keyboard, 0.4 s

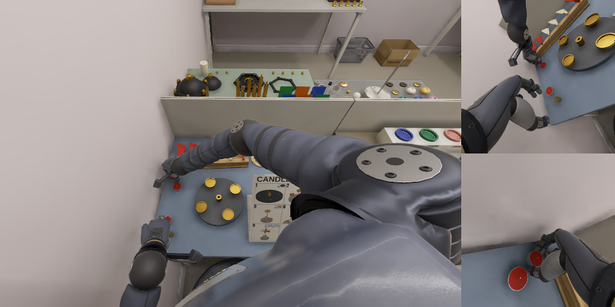R -261 797 426, 0 100 0, -72 0 70, 33, tips 15 22 124, 24 70 126, 6 70 125, -9 40 65, -21 39 58. L -214 671 133, -22 98 -2, 13 0 -99, 52, tips 15 -13 125, 24 -80 126, 6 -80 125, -10 -41 66, -21 -39 59. Base. Head -35 55. Camera 1576, 0 82 57, 100 0 0

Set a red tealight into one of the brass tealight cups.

R> d3 r13 s1 x16 thumb 0 3 -1 index -1 -4 0 middle 0 -5 -1 ring -1 0 -2 little 0 0 -2
